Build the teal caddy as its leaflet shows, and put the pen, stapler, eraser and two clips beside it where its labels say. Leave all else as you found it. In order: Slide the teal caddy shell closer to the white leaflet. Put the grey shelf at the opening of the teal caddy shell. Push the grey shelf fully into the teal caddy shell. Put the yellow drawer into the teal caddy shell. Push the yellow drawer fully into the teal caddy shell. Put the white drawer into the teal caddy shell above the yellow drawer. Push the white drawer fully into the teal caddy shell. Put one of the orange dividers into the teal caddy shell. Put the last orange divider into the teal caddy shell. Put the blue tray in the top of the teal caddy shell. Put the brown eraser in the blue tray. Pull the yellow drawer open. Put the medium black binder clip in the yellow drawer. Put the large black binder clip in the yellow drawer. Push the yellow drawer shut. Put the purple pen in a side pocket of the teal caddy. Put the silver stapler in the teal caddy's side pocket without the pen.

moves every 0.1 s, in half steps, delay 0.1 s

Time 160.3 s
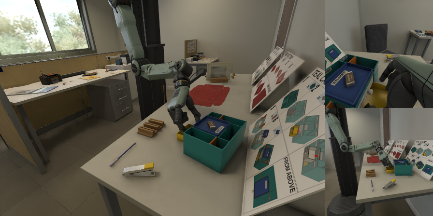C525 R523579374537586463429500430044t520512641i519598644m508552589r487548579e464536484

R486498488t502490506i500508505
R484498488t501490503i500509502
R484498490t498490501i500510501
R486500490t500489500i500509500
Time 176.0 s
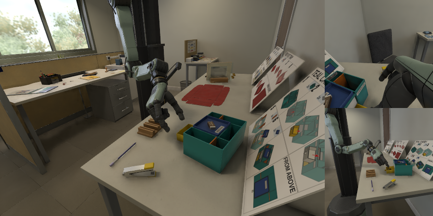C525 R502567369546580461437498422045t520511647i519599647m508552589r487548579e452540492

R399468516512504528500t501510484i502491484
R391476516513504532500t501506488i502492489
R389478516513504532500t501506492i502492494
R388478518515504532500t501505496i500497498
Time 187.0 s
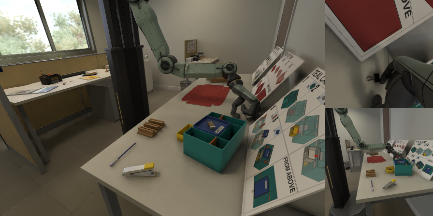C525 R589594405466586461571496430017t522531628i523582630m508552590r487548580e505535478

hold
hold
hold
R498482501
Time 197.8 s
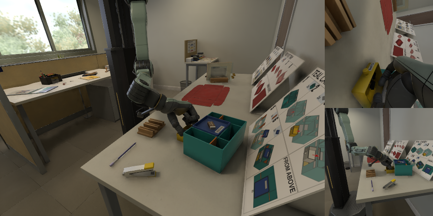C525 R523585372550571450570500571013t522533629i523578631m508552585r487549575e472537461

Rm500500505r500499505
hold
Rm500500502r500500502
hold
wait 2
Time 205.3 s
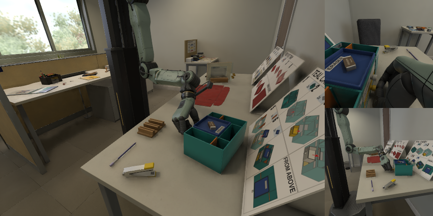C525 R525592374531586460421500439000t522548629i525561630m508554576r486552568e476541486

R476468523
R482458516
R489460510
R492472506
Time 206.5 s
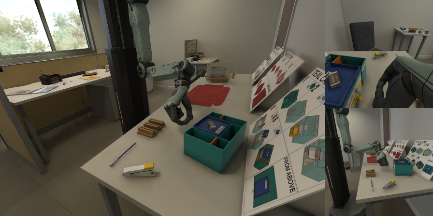C525 R515580379526587458414501449000t522547628i525563630m508554577r486551569e473541490

R440486500505546503500t500489501m499499510r500499507
R435490498505550503500m499501508r500499505
R430498499505554503500t500498500m500500503
R428502499505554503500m500500502
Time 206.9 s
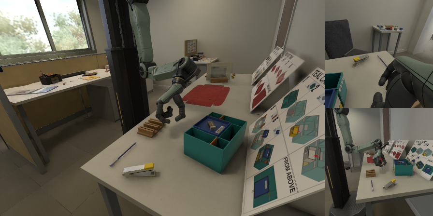C525 R499578379507589454401501487010t522536629i523577630m508552589r487549579e477541483

R429508495503554503500
R430516493503554503500
R434520494503550503500
R439522495503546503500
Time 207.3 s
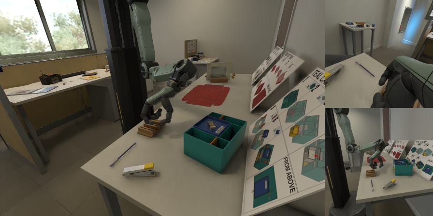C525 R483581378488590457403500525010t522535629i523577630m508552590r487549579e480539474

R449522500506540501500
R458518502506532501500
R468514502503524503500
R477512500501518502500
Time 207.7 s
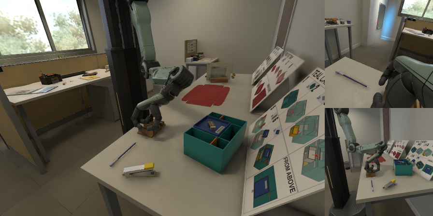C525 R473585378478591464412498547010t522535629i523577630m508552590r487549579e481538467

R487506501
hold
hold
R500500500
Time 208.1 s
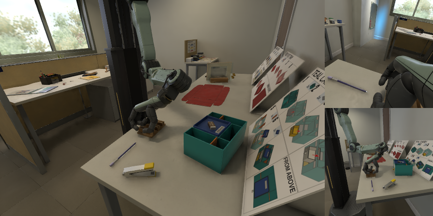C525 R471586378476591465415497552010t522535629i523577630m508552590r487549579e481537466

R497502495
R486506480
R474508463
R467512452502502500500
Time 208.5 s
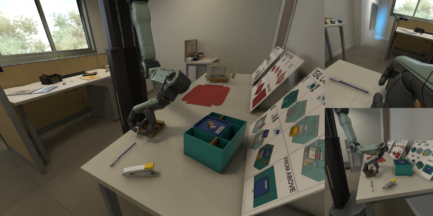C525 R467587373475591466415497552010t522535629i523577630m508552590r487549579e481536462

R465516450
R473522460
R483528477
R494528492
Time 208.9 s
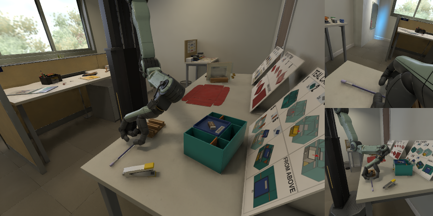C525 R462593365475591467415496553010t522535629i523577630m508552590r487549579e481533454

R499524498
R500516500
hold
hold
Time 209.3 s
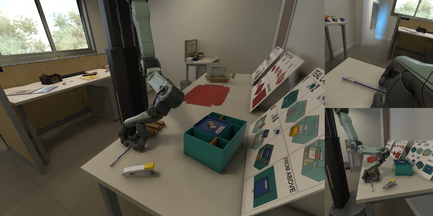C525 R462595365475591466415496553009t522536628i523577630m508552590r487549579e481533454

Rt500501500i500499500
Rt500504500i501495500
hold
Ri501495500
Ri500495500
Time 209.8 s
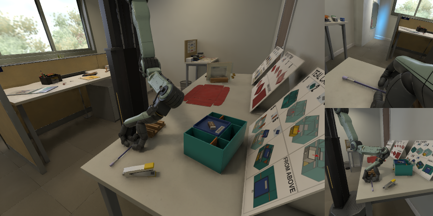C525 R462595365475591466415497553003t523540628i524572630m508552590r487549579e481533454

Ri500495500
Rt499502500i500495500
Rt499503501i500495500
Rt499504501i500495500
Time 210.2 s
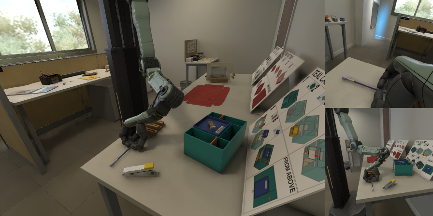C525 R462595365475591466415496553000t523542628i525565631m508552590r487549579e481533454

Rt500504501
Rt499500500i500499499
Rt500502499i501497498m500500498r500500499
Rt500502498m500500496r500500497
Rt500503498i501496498r500500496
Rt500504499m500500496
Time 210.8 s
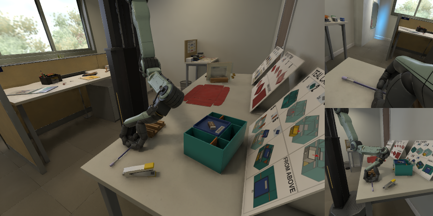C525 R462595365475591466415496553000t523543628i525565631m508552587r487549577e481533454

Rt500505499i501495498m500500496r500500497
Rt500505498m500500496r500500497
Rt500506498i501494497m500500496r500500497
Rt500506497m500500496r500501497
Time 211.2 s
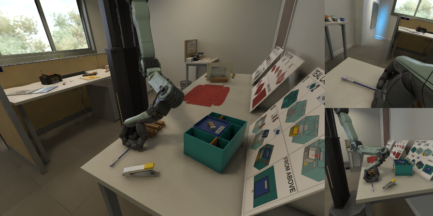C525 R462595365475591466415496553000t523543629i526564631m508552582r487549573e481533454

hold
Rm500501497r500501497
hold
Rm500501498r500501498
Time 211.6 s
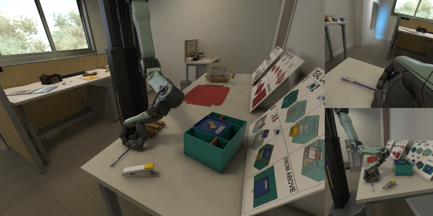C525 R462595365475591466415496553000t523543628i526564631m508553577r487550570e481533454

hold
R500500500r500502499
R500494500
R500484500t500505498
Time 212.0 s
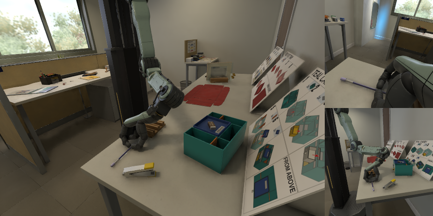C525 R462595365475591466415496553000t522543628i526564631m508554576r487552568e481533454

R500474500t501503499i500496498
R500468500i500497498m500500502r500499501
R500464500m500500503r500498503
R500466500m500500503
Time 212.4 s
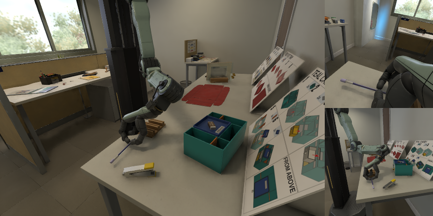C525 R462588365475591466415496553000t523543629i525564631m508553578r487551569e481534455

R500478500m500500502r500499502
hold
hold
hold
R514480493505488505500
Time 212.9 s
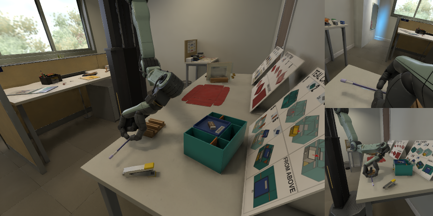C525 R462585366475591466415496553000t523543629i525564631m508553580r487550571e481534455

R530460489510478511500
R541446485511470515500m500499501r500500501
R548438481514464518500t500504498i500496498r499500500
R556428481517460521500m500500499r500501499
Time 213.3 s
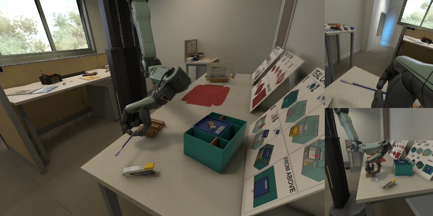C525 R468576363473591468408485536000t523543629i525564631m508553580r487550571e485533455

R562424483519456523500t501505498i501495498m500501497r500501497
R563426487523456524500t501506497i501494497
R564426493524458527500m500501497r500501498
R564430499526458529500
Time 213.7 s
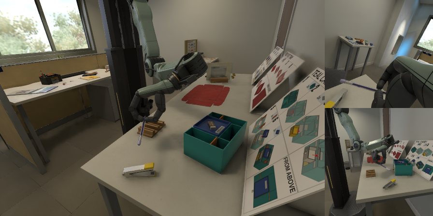C525 R481559360467591474406466501000t523543629i525564631m508554578r486551569e491532455

R565438506528460530500
R563444512530462528500r500500499
R564448516532464529500
R563454520532464529500
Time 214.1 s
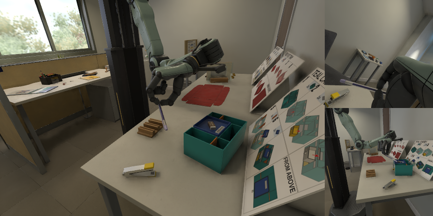C525 R495546362454587482420451465000t522543629i525564631m508554576r486552568e497531456

R564462524534466529500
R564470526534466527500
R564476526535466525500
R562484526535466525500
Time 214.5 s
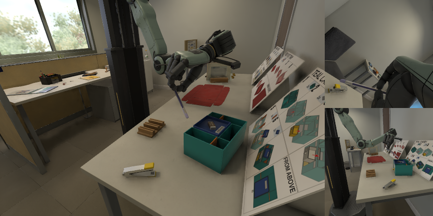C525 R508537367440579489445449434000t523543629i525564631m508554576r486552567e502530459

R562490524535464525500
R563496522535464525500
R561500519533464523500
R562506517533462523500
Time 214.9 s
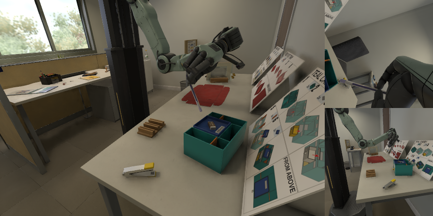C525 R523535373427567491479465409000t523543629i525564631m508554576r486552567e507530462

R562510516533460523500
R556514514530464520500
R553516511527466517500
R545516509523470514500
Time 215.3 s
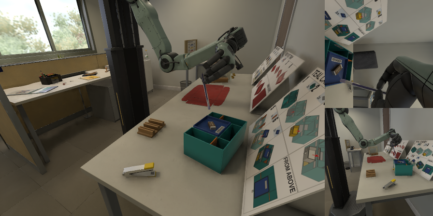C525 R536537376420557484510486401000t523543629i525564631m508554576r486552567e510529464

R535512507520476511500
R527510507514482510500
R521508505511486507500i501495497
R510504502505492503500t501504498i501497498
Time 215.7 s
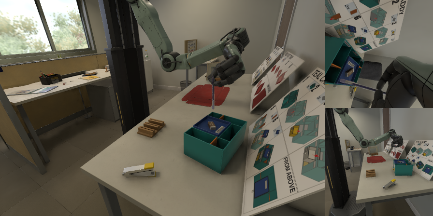C525 R542539377418553478524498403000t523543629i525564631m508554576r486552567e511529465

Rt501503499m500499502r500499502
R498502500500500498500m500499503r500499503
Rm500499503r500499503
Rm500500502
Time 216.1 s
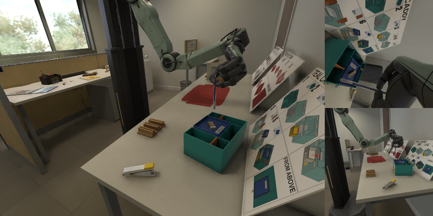C525 R543540377418553477527500404000t523543629i525564631m508553579r486551570e511529465

R501502496
R503506495
R503510495
R501510494
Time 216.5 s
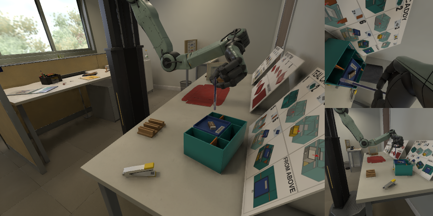C525 R543541376418553478527500404000t523543629i525564631m508553580r486550571e511529465

R501508494
R501510496
R500510498
R500510498500502498500
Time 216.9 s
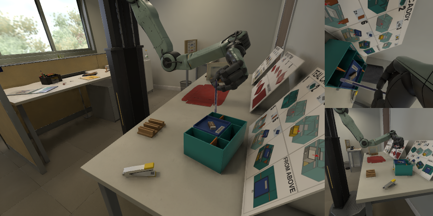C525 R543543375418553478527500404000t523543629i525564631m508553580r486550571e511529464

R500510500
R500510500500500500500
R500510500
R500510500
